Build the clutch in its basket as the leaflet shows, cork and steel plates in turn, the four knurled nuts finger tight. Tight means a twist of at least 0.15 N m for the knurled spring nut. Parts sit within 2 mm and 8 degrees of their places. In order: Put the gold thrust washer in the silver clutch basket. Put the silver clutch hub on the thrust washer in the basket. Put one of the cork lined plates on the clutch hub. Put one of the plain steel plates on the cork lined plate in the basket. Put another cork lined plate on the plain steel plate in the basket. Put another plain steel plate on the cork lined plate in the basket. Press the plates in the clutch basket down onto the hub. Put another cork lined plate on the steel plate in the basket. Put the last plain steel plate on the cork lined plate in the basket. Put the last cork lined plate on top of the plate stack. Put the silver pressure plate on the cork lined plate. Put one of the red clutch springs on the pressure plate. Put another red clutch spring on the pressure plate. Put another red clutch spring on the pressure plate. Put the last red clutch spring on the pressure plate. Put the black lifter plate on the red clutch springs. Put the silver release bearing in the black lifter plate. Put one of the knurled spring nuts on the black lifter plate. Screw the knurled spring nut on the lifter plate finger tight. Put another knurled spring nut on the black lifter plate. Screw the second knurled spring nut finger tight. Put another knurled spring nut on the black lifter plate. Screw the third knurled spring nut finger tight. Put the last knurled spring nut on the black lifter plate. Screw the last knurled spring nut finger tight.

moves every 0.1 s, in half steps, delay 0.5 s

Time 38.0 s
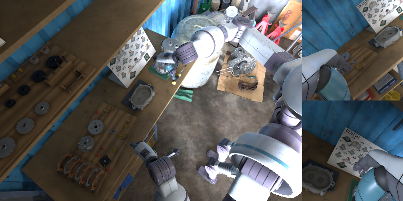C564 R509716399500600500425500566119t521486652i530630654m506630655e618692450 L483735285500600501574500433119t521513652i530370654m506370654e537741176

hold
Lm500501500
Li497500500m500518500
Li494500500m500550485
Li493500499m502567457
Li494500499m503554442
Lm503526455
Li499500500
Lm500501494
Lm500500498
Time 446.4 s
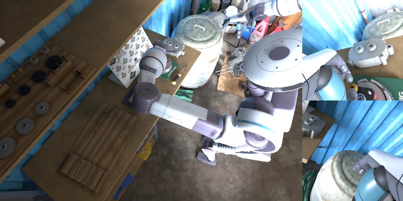C564 R642758514500600500432500573119t521486652i530630654m506630655e725625443 L511771470500600500505500400008t524462633i526422635m509446593e485681337

L504502501499390504500e549514599
L504502499496388503500
L504500499496388503500e563524602
L506502499494400503500
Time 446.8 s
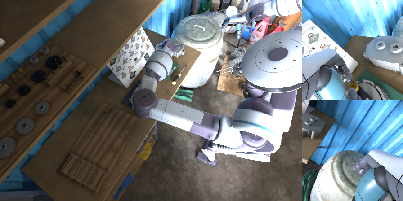C564 R641758514500600500432500573119t521486652i530630654m506630655e725625443 L510771469501600500555500417008t524462633i526422635m509446593e484695339

L506504499494420503500e554520572
L504508499496448503500e537504548
L502504500496476503500
hold
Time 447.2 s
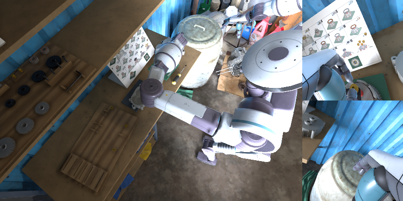C564 R642758514500600500432500573119t521486652i530630654m506630655e725625443 L510770469501600502598499479008t524462633i526422635m509446593e492699356

hold
hold
Lt500497500i500504500
Lt500495500i500505500
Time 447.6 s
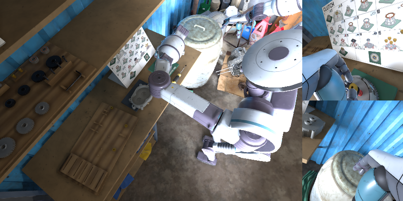C564 R642758514500600500432500573119t521486652i530630654m506630655e725626443 L511771469500600501594499534008t524462633i526422635m509446593e502704370

Lt500499500i500505500
Lt500501500i501505500
Lt500498498i500503498m500500499
Lt501496498i501503498m500500497
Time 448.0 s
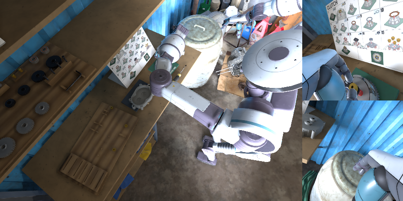C564 R642758514500600500432500573119t521486652i530630654m506630655e725626443 L511771469499600500592501539008t524462633i526422635m509446593e503703371

L500500500500512500500t501494498i501503498m500501496
L498500500500534500500m500500496
L498500500500562500500m500500496
L496500501500588498500i500504498m500500496e448500426
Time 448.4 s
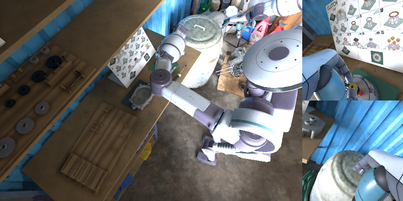C564 R642758514500600500432500573119t521486652i530630654m506630655e725626443 L511771469499600500592501539005t524461634i527426636m509446593e503703371

L496500499502606498500t500494498i500505498m500500496
L494500499502612498500m500500496e439490397
L496500501502612500500i501506497m500500496
L498500502502610498500t499493497i501507497e454488405
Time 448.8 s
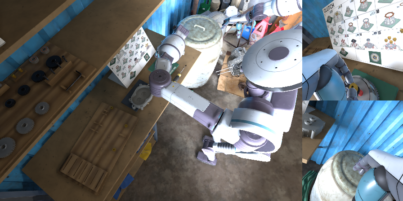C564 R642758514500600500432500573119t521486652i530630654m506630655e725626443 L511771469499600499596501529004t525461633i527426635m509446589e502702369

L498502502504602497500t500492497m500499498
L498502502504590497500i502508497m500499498e474496436
L498502500501580496500i502509496m500499498
L500502500501574496500t500492496
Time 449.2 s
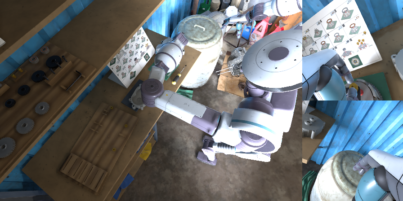C564 R642758514500600500432500573119t521486652i530630654m506630655e725626443 L510771469499600499592500460003t525460633i527426636m509446584e491700353

L500502502501568496500
L500502500502564498500e498514490
L500502500502562498500
L502502500502562498500
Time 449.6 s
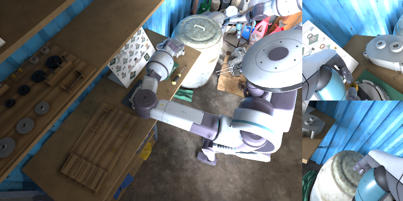C564 R642758514500600500432500573119t521486652i530630654m506630655e725626443 L510771470498600499542500409003t525459633i527426636m509445581e484698338

L502502500499564496500e508538519
L502502500497564496500
L502502500498568498500e520540541
L502502500500576498500
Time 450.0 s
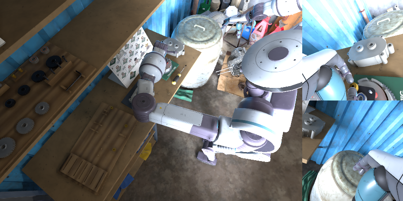C564 R642758514500600500432500573119t521486652i530630654m506630655e725626443 L510771470498600500494500400003t525459634i527426636m509445580e482699334

L502502500500584500500e536530573
L502504500498592500500
L502504500496600501500
L504504499496606501500e576490624
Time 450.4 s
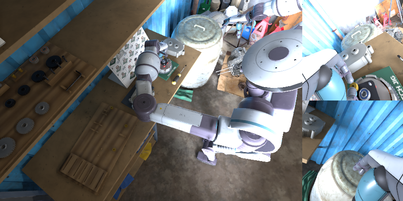C564 R642758514500600500432500573119t521486652i530630654m506630655e725626443 L510771470499600501456500410003t525459633i527426636m509445580e484706337

L504504497496610501500
L502504498496612503500e598470624
L501504496496612503500
L501502496497598505500
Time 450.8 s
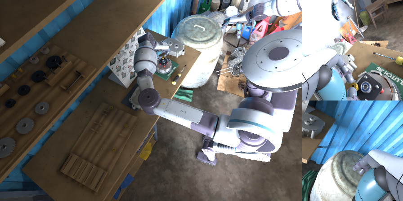C564 R642758514500600500432500573119t521486652i530630654m506630655e725626443 L511771471500600502411501455003t524459633i527425636m509445580e491713351

L499502496497576505500e557474559
L497502496497548505500
hold
hold
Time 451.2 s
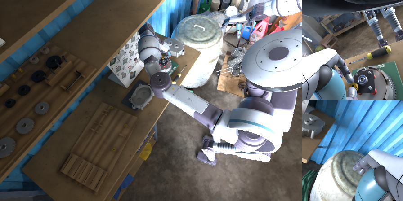C564 R642758514500600500432500573119t521486652i530630654m506630655e725626443 L511771471501600502405501530003t524459633i527426636m509445580e507710375

Lt501492497m500499499
Lt500496499i500504498m500500499
Lt500501500i500500501m500501500
Li500499500m500501501
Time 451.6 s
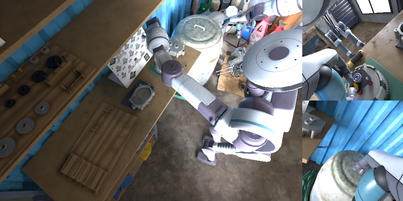C564 R642758514500600500432500573119t521486652i530630654m506630655e725626443 L512771471501600501434500575003t524459633i527426636m509445580e519705387

hold
L500502500500500500500t500502500i500499499
L500500500t500502500i500498500
Lt500502500i500497500
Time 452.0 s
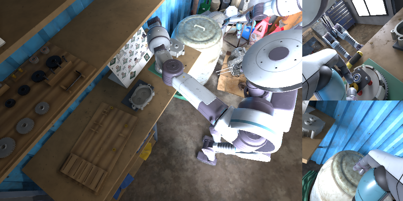C564 R642758514500600500432500573119t521486652i530630654m506630655e725626443 L512771470500600500437500578004t524459633i527426636m509444579e520705388

Lm500500505
Lm500500507
Li499499499m500500507
L500498502500486500500m500500507
L500494502500464500500m500500506e481498485
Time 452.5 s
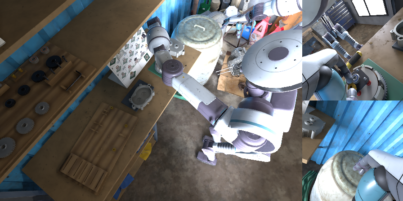C564 R642758514500600500432500573119t521486652i530630654m506630655e725626443 L511771470500600500437500578006t524461633i527424636m509445580e520705388

L498494500500436500500t500499500
L494496499500410500500e428512430
L494500499502392498500m500500501
L494498499504386497500e397518383
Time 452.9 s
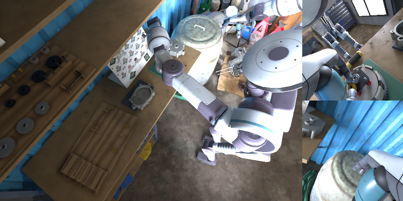C564 R642758514500600500432500573119t521486652i530630654m506630655e725626443 L511771470500600500437500578008t524462633i527422636m509445586e520705388

L494498499504386497500
L496498499504386497500e413502369
L500498498506394497500
L499496496506404497500e442476395
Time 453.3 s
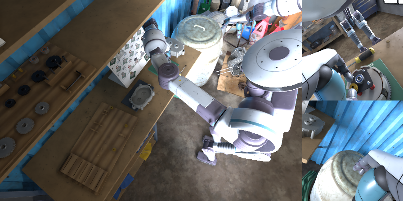C564 R642758514500600500432500573119t521486652i530630654m506630655e725626443 L512770471499600500411499546008t524462633i526421635m509446592e512706381

L499498496506412497500e456450416
L498498498506424497500
L500498498506434499500e482432455
L500500498504438499500
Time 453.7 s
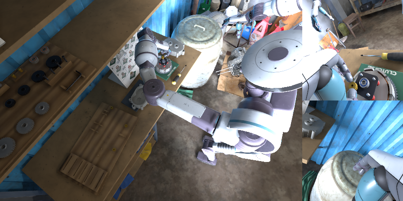C564 R642758514500600500432500573119t521486652i530630654m506630655e725626443 L510771471498600498406498467008t524462633i526421635m509446592e494708357

L500498498504440499500e500410488
L502502498502444500500
L500500498502448502500e509436502
L499498496500448502500e501482496
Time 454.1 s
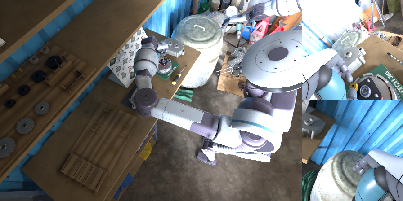C564 R642758514500600500432500573119t521486652i530630654m506630655e725625443 L510770470499600499439498421008t524462633i526421635m509446592e485699340

L499502496500446500500e495522493
L499502496500436500500e491560494
L498500498500426502500e495590505
L500502498500418502500e504580524
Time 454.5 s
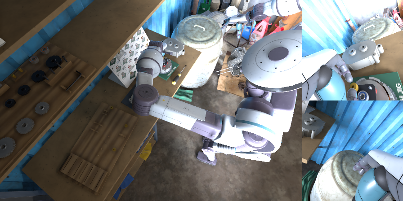C564 R642758514500600500432500573119t521486652i530630654m506630655e725625443 L510771470500600500483500401008t524462633i526421635m509446592e484682338

L500500500501406504500
L504500499499396504500e532516577
L506498499496392503500e546508597
L504500499496390503500
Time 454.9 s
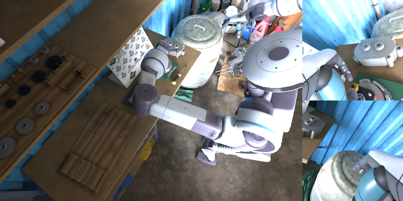C564 R642758514500600500432500573119t521486652i530630654m506630655e725626443 L510770469501600500523500403008t524462633i526421635m509446592e484684337

L504500499496390503500
L506504499496394503500
L506506499494412503500
L504508499494436503500
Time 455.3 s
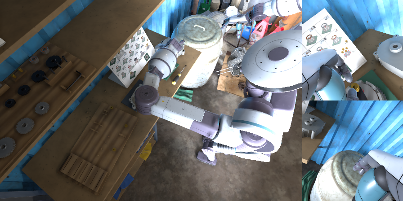C564 R642758514500600500432500573119t521486652i530630654m506630655e725626443 L510770469501600501578500437008t524462633i526421635m509446592e487696345

L502506500494464503500
hold
Lt501501501
hold
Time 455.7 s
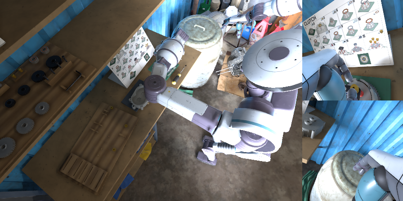C564 R642758514500600500432500573119t521486652i530630654m506630655e726626443 L510770469501600502600499509008t524462633i526421635m509446592e497702363

Lt501501501i500501500
Lt500497501i500505500
hold
Li500505500
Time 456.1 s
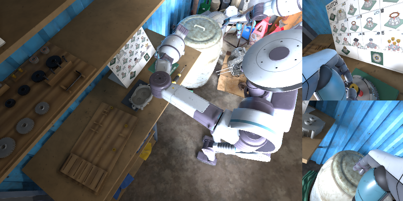C564 R642758514500600500432500573119t521486652i530630654m506630655e726626443 L511771469500600500592500539007t523461632i526421635m509446592e503707371

Lt501497501i501505500
Li500502500
Li500499500
Lt500497500
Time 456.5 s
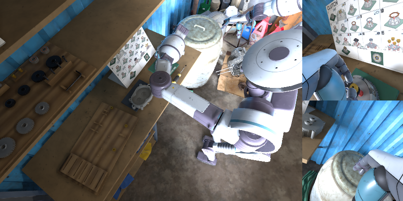C564 R642758514500600500432500573119t521486652i530630654m506630655e726626443 L511771469499600500592501539004t524460632i526424635m509446592e503707371

hold
Lt500497501
Lt501497501
Lt501497501
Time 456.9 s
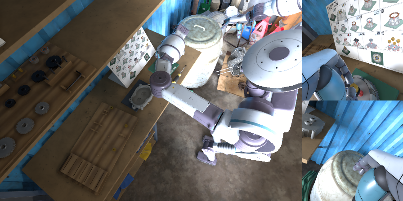C564 R642758514500600500432500573119t521486652i530630654m506630655e726626443 L511771469499600500592501539000t524457633i527427636m509446592e503707371

Lt500497501
Lt500500499i500502499
Lt501497498i501505498m500500498
Lt501494496i501508496m500501496
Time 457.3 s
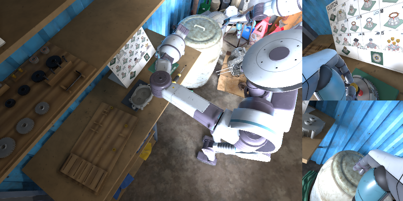C564 R642758514500600500432500573119t521486652i530630654m506630655e726626443 L511771469499600500592501539000t524455633i527426636m509446592e503707371

L498504498500504500500
L500504500500522500500t501495498i501506497m500500496
L500502502500546500500t501497499i501505498m500500496
L500502502500578498500m500500496
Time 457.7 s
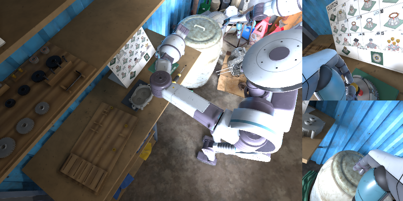C564 R642758514500600500432500573119t521486652i530630654m506630655e726626443 L511771469499600500592501539000t524454633i527426636m509446592e504707371

L500502500500600498500t500498500m500500496
L500502500500610498500t500497500i501505498m500500496e440498403
L500502500500612498500m500500496
L500504500502612498500i501506498m500500497e449500400
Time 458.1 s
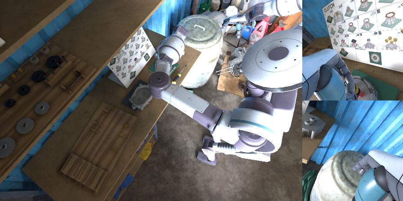C564 R642758514500600500432500573119t521486652i530630654m506630655e725626443 L510772469499600500596501529000t525448630i528431633m509446588e502707369

L502504500502608498500m500499497
L502504498504598497500e468496423
L502504498504586497500t500498499m500498498
L502506498501580496500
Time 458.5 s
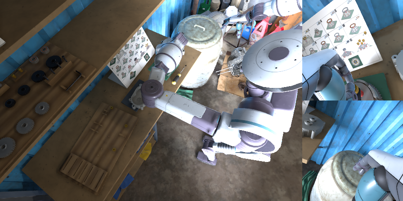C564 R642758514500600500432500573119t521486652i530630654m506630655e725626443 L510771469499600499592500461000t525447630i528430634m509446582e492703355

L504506497499574496500
L501506496502568498500e495508485
L499506496502564498500
L497506496500564498500
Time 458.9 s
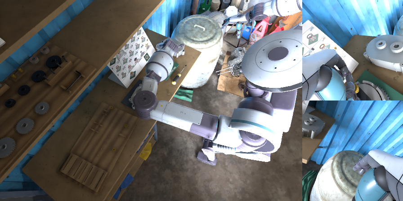C564 R642758514500600500432500573119t521486652i530630654m506630655e725626443 L510771470498600500542500409000t525446630i527430634m509445579e484702339

L499506496500566498500i501508497
L497506496500566498500e513536524
L497506496500568498500
L497506496498576498500e526534552
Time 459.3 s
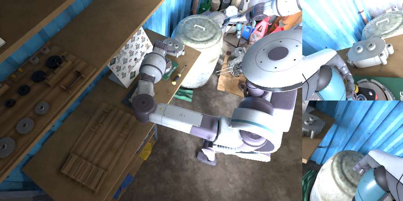C564 R642758514500600500432500573119t521486652i530630654m506630655e725626443 L511771471499600501492500400000t525446630i527430634m509444578e482702334

L497506496498582498500t501497499
L497506496498590498500e545518589
L497506496498600498500
L498506498496608501500
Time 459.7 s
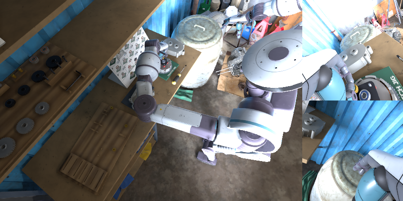C564 R642758514500600500432500573119t521486652i530630654m506630655e725626443 L511771471499600501449501414000t525446630i527430635m509444578e484708337

L498506498496610501500e587478629
L497506496496612503500
L497504496496614503500
L498504498496604503500e591472597
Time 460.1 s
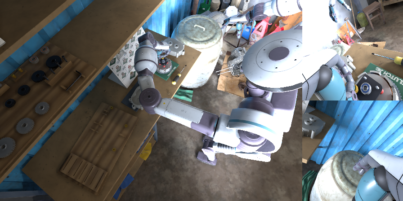C564 R642758514500600500432500573119t521486652i530630654m506630655e725626443 L511771471500600502413501451000t525446630i527430635m509444578e490714350

L496504501496582503500
L496502501496554503500e544470541
L496504501496526503500
hold
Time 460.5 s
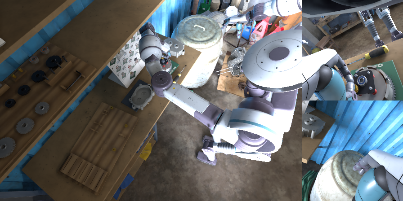C564 R642758514500600500432500573119t521486652i530630654m506630655e725626443 L512771471501600502407500536000t525446630i527430635m509444578e506711373

hold
hold
Lt500499500i501507497m500501501
Lt499506501i500501498m500501506
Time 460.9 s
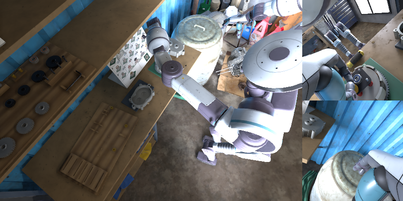C564 R642758514500600500432500573119t521486652i530630654m506630655e725626443 L512771470501600501436500577000t525446630i527430635m509444578e519706387

Lt499514504i499494500m500501507
Lt500517504i499491500m500502510
Lt500516504i499491501m500501509
Lt500514503i499495501m500500507
Lt500511502i500499500
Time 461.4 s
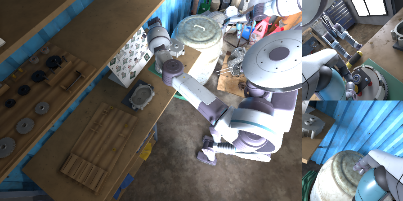C564 R642758514500600500432500573119t521486652i530630654m506630655e725626443 L512771470500600500437500578000t525446631i527430635m509444578e520705388

Lt500509502
L498502502500490498500t500504501
L500494502500466498500t500497500
L498492500500438500500t500495499
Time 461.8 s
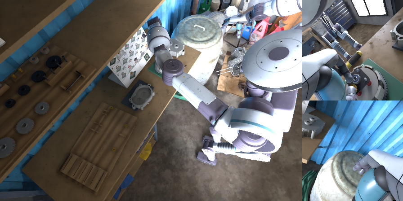C564 R642758514500600500432500573119t521486652i530630654m506630655e725626443 L511771470499600500437499578003t524458632i526422635m509447589e520704388

L496496499500410500500e429512432
L494500499502392498500
L493500497502384498500t500499500e396518375
L495498497503390495500t500499500
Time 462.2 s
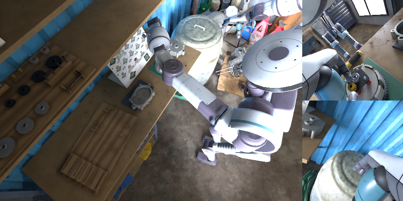C564 R642758514500600500432500573119t521486652i530630654m506630655e725626443 L511772470500600500437500577015t524469634i526420635m509446592e520705388

L498500498503410495500e427510391
L500504498503438495500
L502504500504468497500
hold
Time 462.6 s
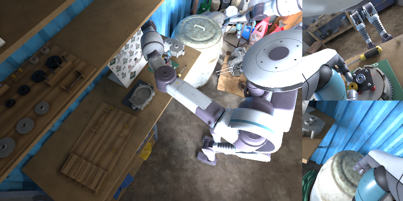C564 R642758514500600500432500573119t521486652i530630654m506630655e725626443 L511771471498600499404498528011t524464633i526420635m509446592e508707376

hold
hold
Lt500504500i499497500
L500498500
